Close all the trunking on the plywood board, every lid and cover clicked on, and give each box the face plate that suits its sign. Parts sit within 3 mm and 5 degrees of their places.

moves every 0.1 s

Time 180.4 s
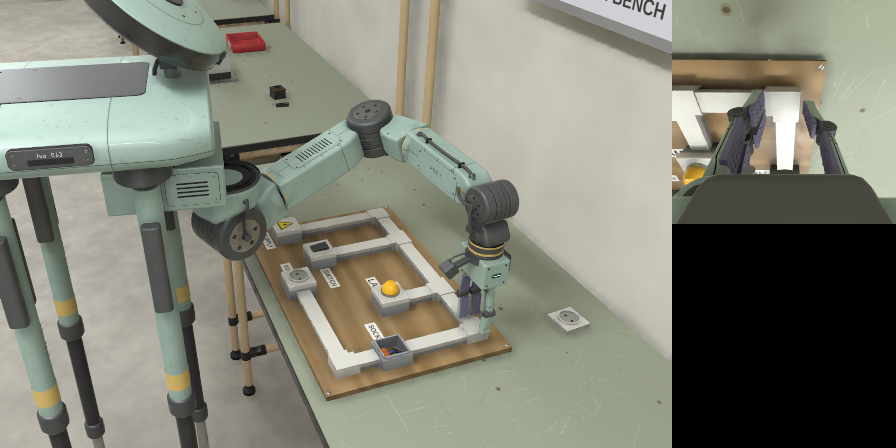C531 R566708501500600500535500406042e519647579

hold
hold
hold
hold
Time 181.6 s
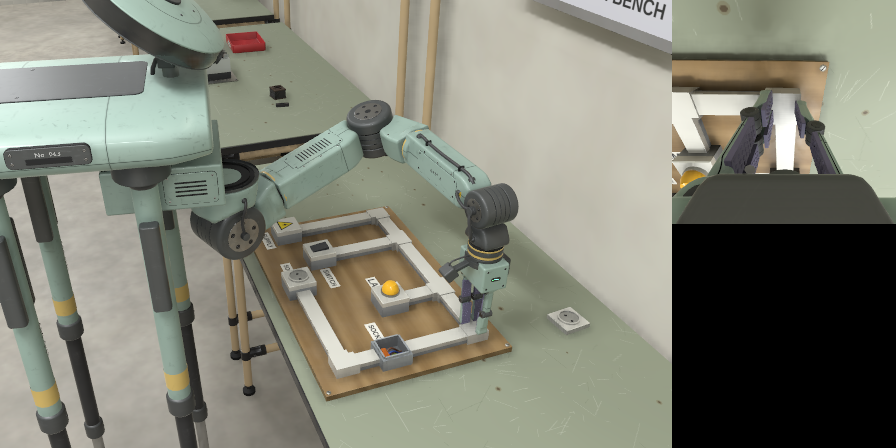C531 R566710501501600500535500406027e519647579

R502498500
R510484503
R520473506499499500539e500490494
R534480509499498500500e505494489
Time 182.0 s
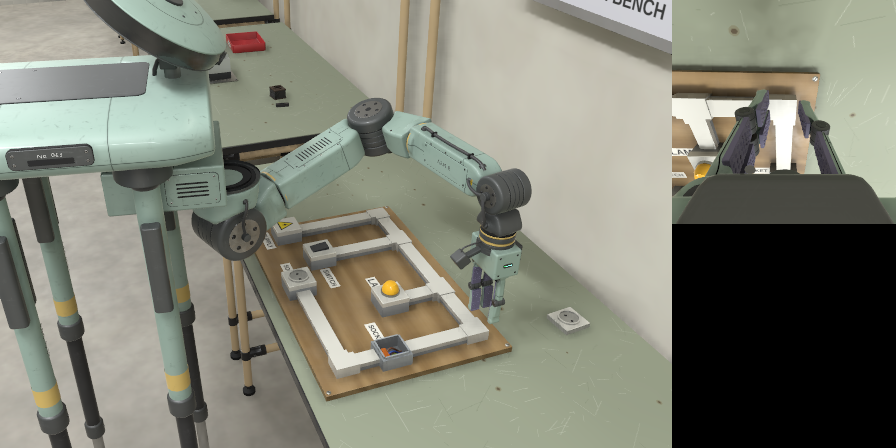C531 R572702503500600500536500407038e519645577

R547494513500498500500e512504484
R555501515500498500500e516509480
R554501515500498499500e517509477
R554501515501497499500e517510472
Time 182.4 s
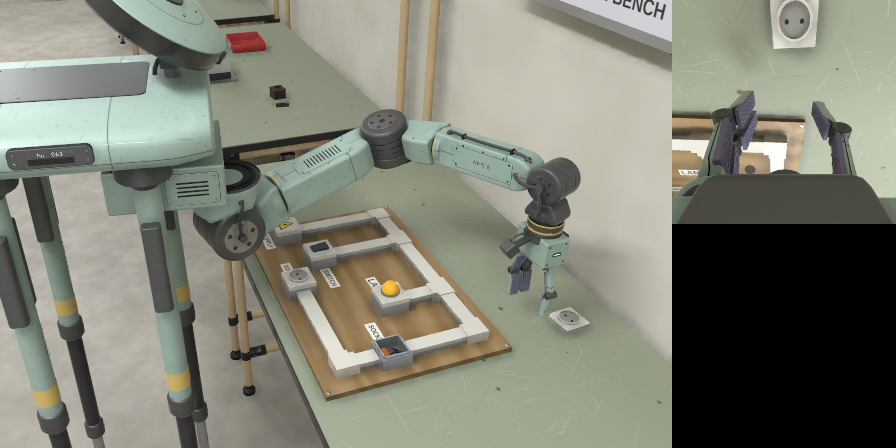C531 R592702508499600500538500408068e525648569

R553504514501497499500e517511468
R548512512500498499500
R539518511
R523520507501499499500
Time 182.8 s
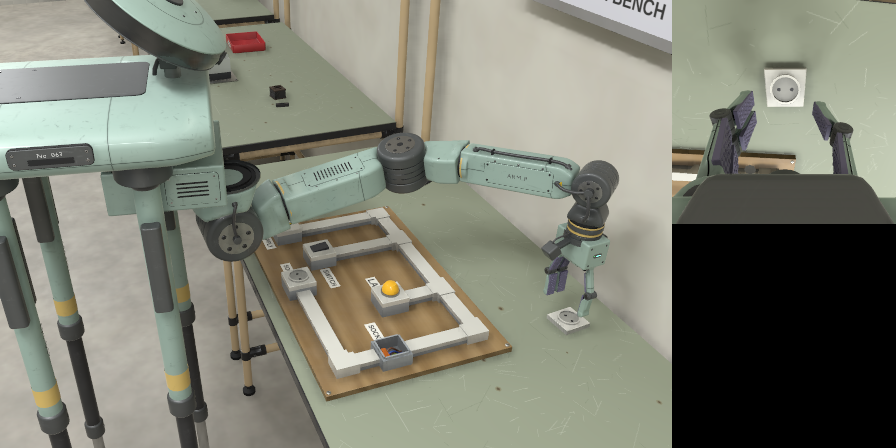C531 R614707514499600500541500409070e533654555

R509518502
R501510500
R500503500500500499500
R500500500
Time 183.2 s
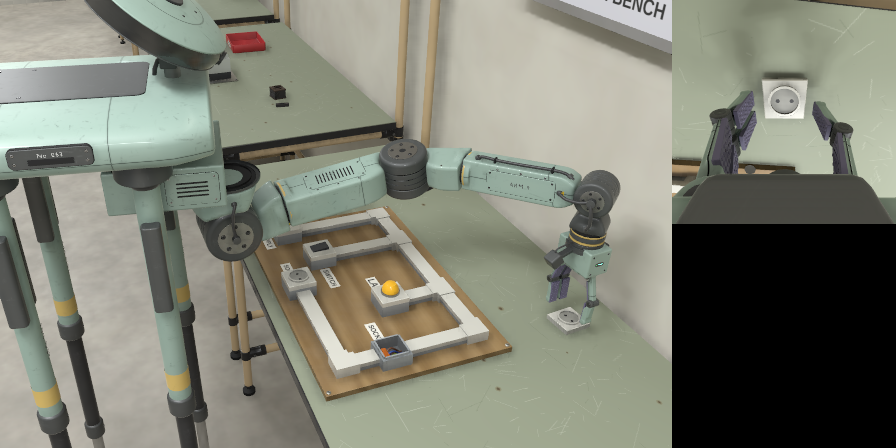C531 R615711514500600500542500409070e534657554

hold
R500501500
R500508500
R500515500
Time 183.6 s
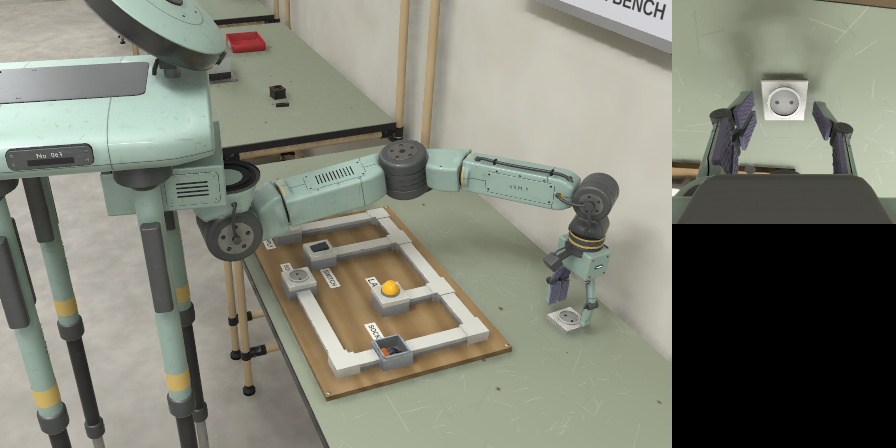C531 R614713514500600500542500409070e534658554

R500516500
R500512500499499499495
R500507500
R500502500500500500479
